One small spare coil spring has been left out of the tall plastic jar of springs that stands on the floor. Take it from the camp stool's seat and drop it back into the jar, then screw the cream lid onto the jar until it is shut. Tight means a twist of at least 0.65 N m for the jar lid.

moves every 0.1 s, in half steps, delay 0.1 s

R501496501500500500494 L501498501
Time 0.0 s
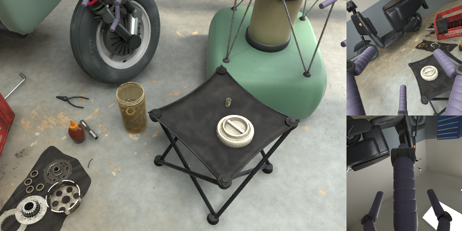C552 R452620432484507402593533487102e458529494 L591598393416507446446498584102e678514413

R504498499501500501500
R510500499504498504487
R520504495508496511500
R533508491514494517481
R548514487521492524500
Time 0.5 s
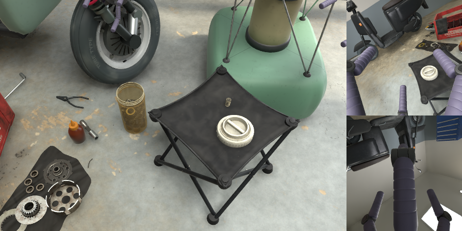C552 R453621432484509402593536488098e458528494 L591598393416507447446498584102e678514413

R564520483526490530492
R578526480529488536500
R588528476530484537493
R594530474529482536500
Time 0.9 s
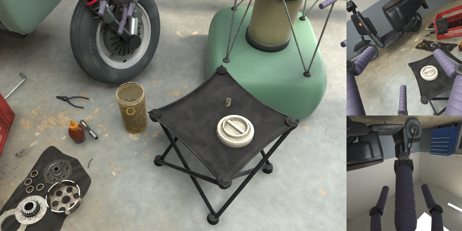C552 R460624430487517402588548497077e459526491 L591598393416507447446497584102e678514413

R594530474529480536493
R597532474528478534500
R595530475529476536494
R597530474528474534500
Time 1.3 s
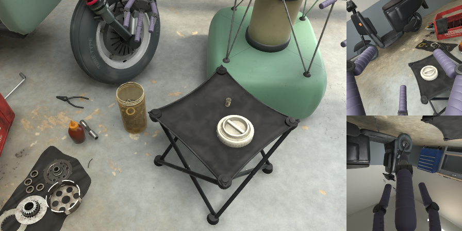C552 R475629425491531405575564514064e461525485 L591598393416507447446497584102e678514413

R595530475528474534493
R597532474526472533500
R597532476525472532493
R597532476525470529500
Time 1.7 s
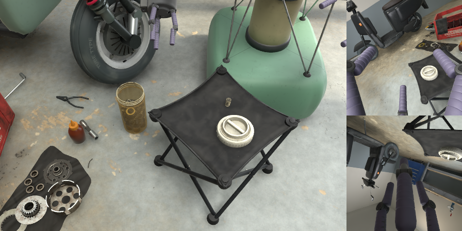C552 R490634421496544410559574534053e464526477 L591598393416507447446497584102e678514413

R597530476525468529493
R595530475523466530500
R595530475522464529496
R594532474521464527500
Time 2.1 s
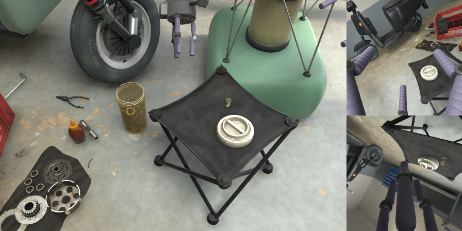C552 R507641416503557418536576554040e469527466 L591598393416507446446497584102e678514413

R594534474521462524500e543510412
R592538472521462524500e550510408
R588542471519460523500
R580548468517460523500
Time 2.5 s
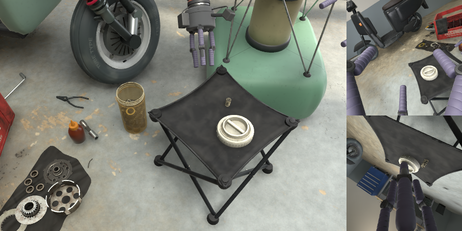C552 R521646412509566425515573567037e476528453 L591598393416507446446497584102e678514413

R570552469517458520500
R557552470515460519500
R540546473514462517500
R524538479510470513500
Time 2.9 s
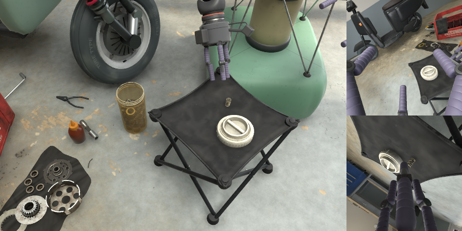C552 R534655407517575437487566574037e486531440 L591598393416507447446497584102e678514413

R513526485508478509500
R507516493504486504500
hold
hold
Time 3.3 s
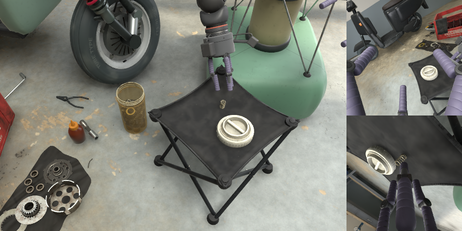C552 R538661404521580443472560575037e490532436 L591598393416507447446497584102e678514413

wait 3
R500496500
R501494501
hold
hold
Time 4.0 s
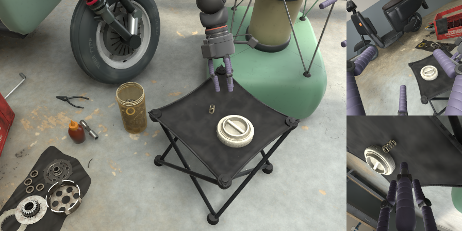C552 R538661403522580444471560574037e490533436 L591598393416507447446497584102e678514413

hold
R499496499
R490492496500504500500
R478488488500508500500
R454488478500512500500
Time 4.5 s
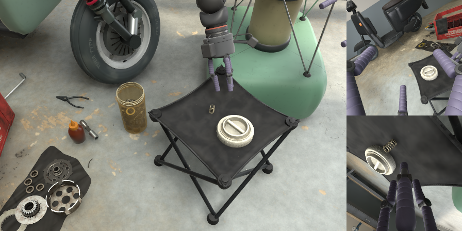C552 R537661403521580444472560575037e490532435 L591598393416507447446497584102e678514413

R437492469500516500500
R437500469500516500500
R451506475500514500500
R473506487
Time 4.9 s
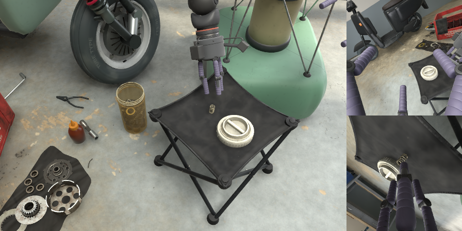C552 R528660398517580442478560577037e488530436 L591598393416507447446497584102e678514413

hold
hold
R497498500
hold
hold
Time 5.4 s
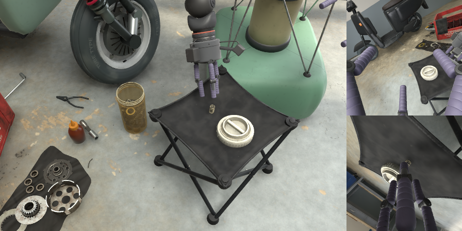C552 R526661397515580442480560577037e488530436 L591598393416507447446497584102e678514413

R502508493
R505520485
R508534473
R511542468
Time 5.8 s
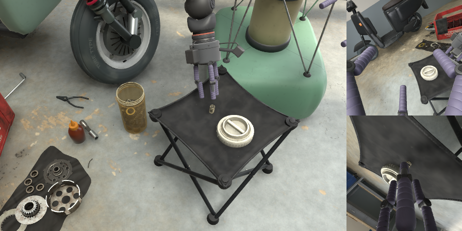C552 R526662397515580442480560577037e488531436 L591598394416507447446497584102e678514413

R509538469
R506530475
R505518485
hold
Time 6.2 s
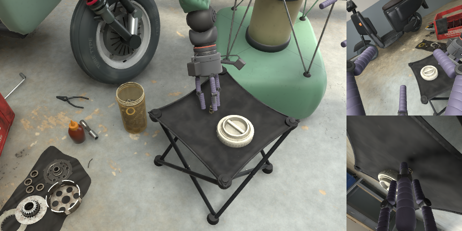C552 R527669391515580442480560577037e492537433 L591598393416507447446497584102e678514413

hold
R501500499500500500471
hold
hold
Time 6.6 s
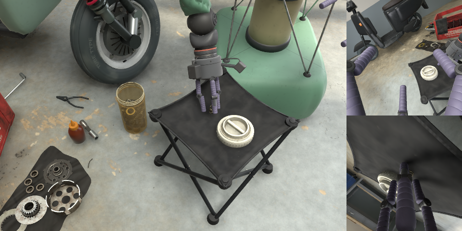C552 R527670390515580442480560577037e493538433 L591598394416507447446497584102e678514413

hold
hold
hold
hold
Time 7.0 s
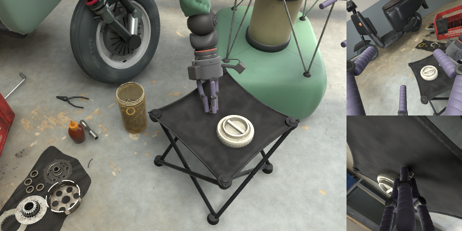C552 R528671390515580442480560577018e493538433 L591598393416507446446497584102e678514413

hold
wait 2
R499486501
R499472501
R493450504
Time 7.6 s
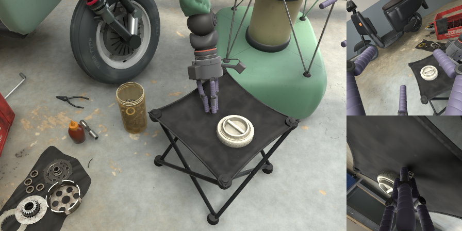C552 R528671390515580442480560577018e493538433 L591598393416507447446497584102e678514413

R483430511501502501500
R453424529503506506500
R420430546505508511500
R391454563507510516500
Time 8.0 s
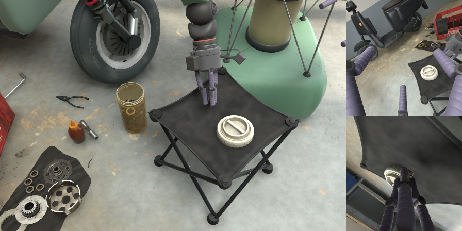C552 R526663391514580442480560578018e490529433 L591598393416507447446497584102e678514413

R374476571507512519500
R370494575507512519500
R366500577507514519500
R366504577508512520500
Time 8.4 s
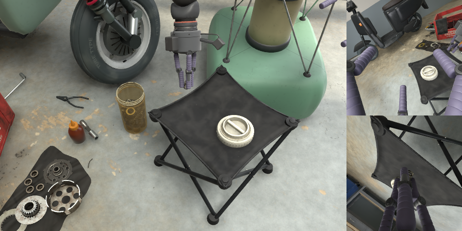C552 R506656402503583444480555581018e480522443 L591598394416507447446497584102e678514413

R366508577508514520500e451498567
R368518577507514521500e455508566
R371530574505514520500
R381552570505512520500
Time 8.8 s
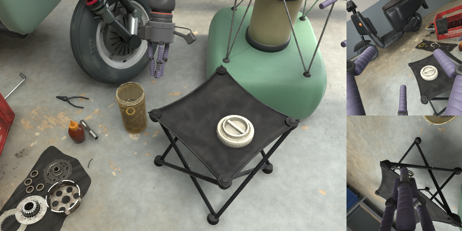C552 R487657413492585447480550584018e472521454 L591598393416507447446497584102e678514413

R393572562505512520500
R418590548507514521500
R443594533505514520500
R468580519505512517500
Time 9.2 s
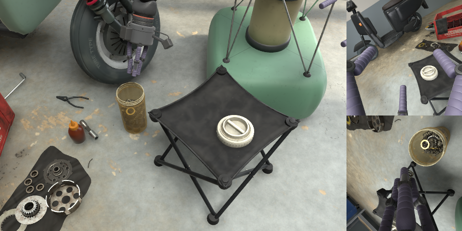C552 R468666424479584450481546587018e469531464 L591598394416507447446498584102e678514413

R484558510503508514500
R496532504
hold
hold
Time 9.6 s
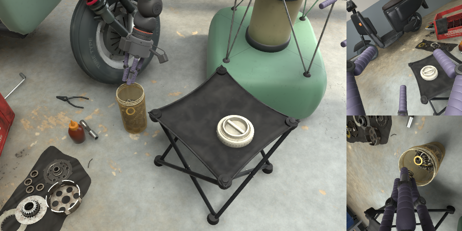C552 R462680427468583454482542589018e473543465 L591598393416507447446497584102e678514413

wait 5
R501496499
hold
hold
R500506500
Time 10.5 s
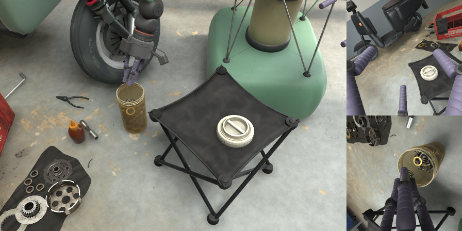C552 R462680427467583454482542589018e473544464 L591598393416507447446497584102e678514413

R500520500
R500542500
R500556500
R501556501
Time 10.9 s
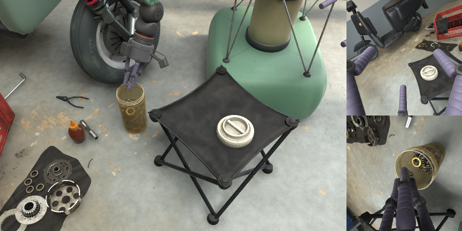C552 R462685427468583454482542589018e474547465 L591598393416507447446497584102e678514413

R501544501500502500514
R501524501
hold
hold
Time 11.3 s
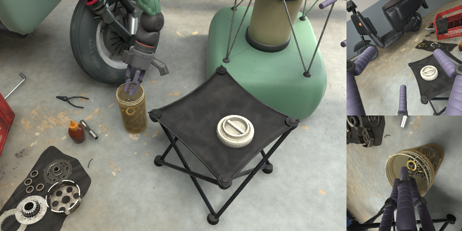C552 R462692427467583454482542589025e478555465 L591598393416507447446497584102e678514413

hold
hold
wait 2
R500492500
R500488500
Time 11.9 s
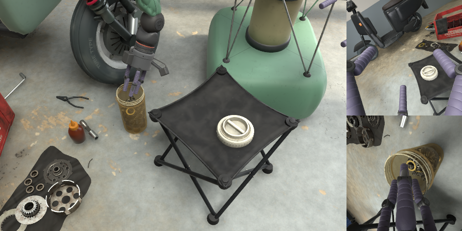C552 R462692427467583454482542589032e478555465 L591598393416507447446497584102e678514413

R500476500
R500466500
R500452500
R500440500500498500500
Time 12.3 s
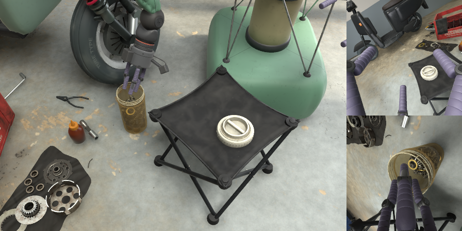C552 R462690427467583454482542589032e477553465 L591598393416507447446497584102e678514413

R500428500503496497500
R503418500506490494500
R507414496507484490500
R514412492509478486500
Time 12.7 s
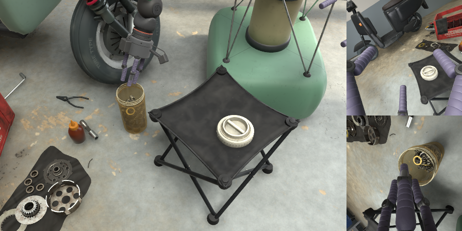C552 R462678427470584455480541589032e473542464 L591598393416507447446497584102e678514413

R524416485512472483500
R536420479513466482505
R547430471513464482500
R556438466512462483511
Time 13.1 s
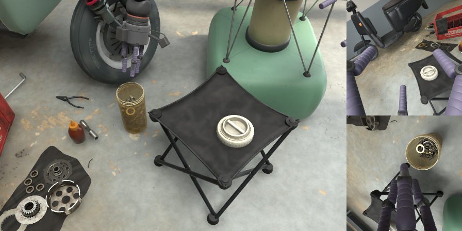C552 R466665424484589457470537588032e469526462 L591598393416507447446498584102e678514413

R563450459510460485500
R569458456509460486511
R570466452507460487500
R573474452507460490508
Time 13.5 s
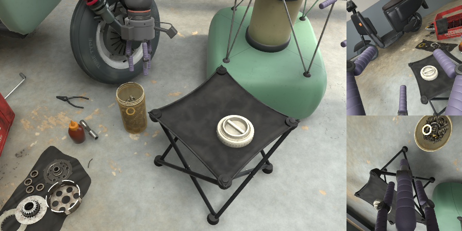C552 R475658419499592460456535583049e469516456 L591598393416507447446497584102e678514413

R573480452506460492500
R576484452504458493507
R576488452503458494500
R575490451503458497508
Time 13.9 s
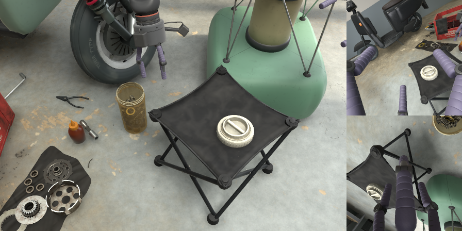C552 R488654410514593466439535571063e471512448 L591598393416507447446497584102e678514413

R575492451501460499500
R575492451501460501508
R575492451500458503500
R575494451499458504507
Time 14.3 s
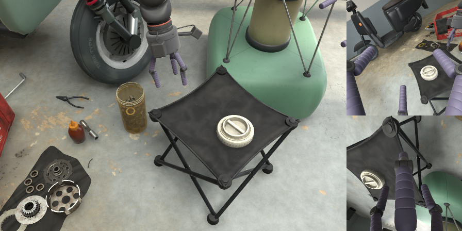C552 R500653402521593471424534555077e476512439 L591598393416507446446497584102e678514413

R575494451498458507500
R575494451498458507506
R575492451498456510500
R572492451498456510500
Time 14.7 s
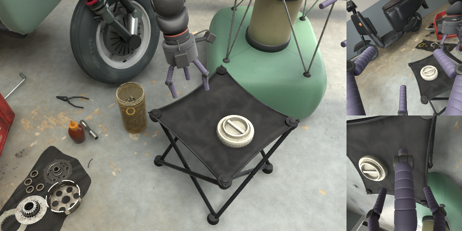C552 R512653393524594477412532536088e484512430 L591598393416507446446497584102e678514413

R572492451498456513500
R573494452500456514500
R573494452500454517500
R573496452500454517500
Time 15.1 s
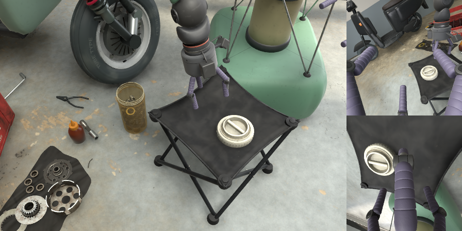C552 R524652385523596482404525512088e494511421 L591598393416507446446497584102e678514413

R570500452501452518500
R567504452502452520500
R562512457504452521500
R553520463504454521500e577528465
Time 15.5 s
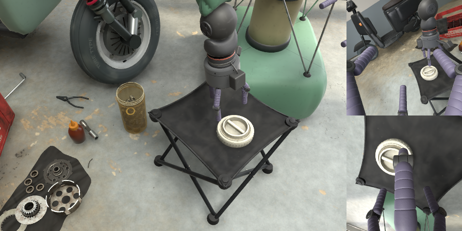C552 R535653377517598488402515486088e506512413 L591598393416507446446497584102e678514413

R539526474502460520500
R527528482502466517500
R514522492503476514500
R507516496501482510500
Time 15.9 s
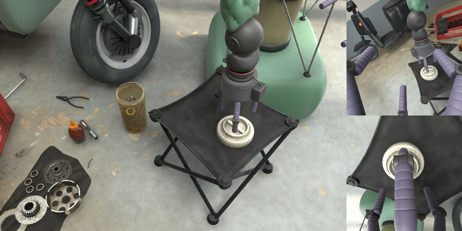C552 R541657373509599493406506467088e517516408 L591598393416507447446497584102e678514413

R501508499
hold
hold
R500498500500500500500
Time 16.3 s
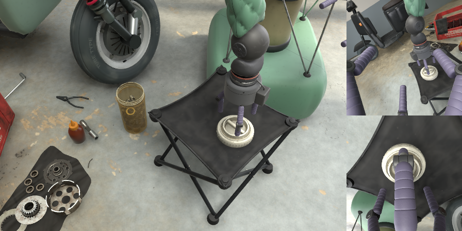C552 R542659372505600494409502459088e520519407 L591598393416507447446497584102e678514413

hold
hold
hold
R500506503
R501516501
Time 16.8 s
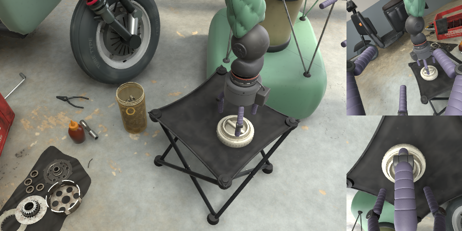C552 R542659372505600494409502459088e520519407 L591598393416507447446497584102e678514413

R501530501
R503536500
R500534500
R500528500
